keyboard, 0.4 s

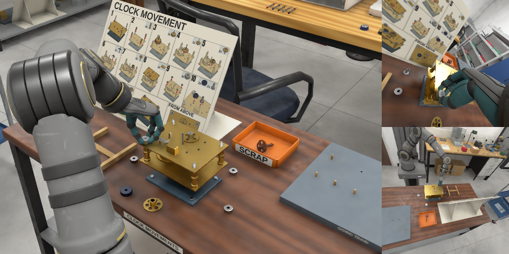R -103 584 800, 0 100 -1, 95 0 32, 7, tips 7 29 104, 21 49 105, 4 49 105. Base. Camera 702, 0 57 82, 100 1 0

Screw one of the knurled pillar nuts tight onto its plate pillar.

> z2 thumb -12 -25 10 index 3 13 4 middle 0 13 6
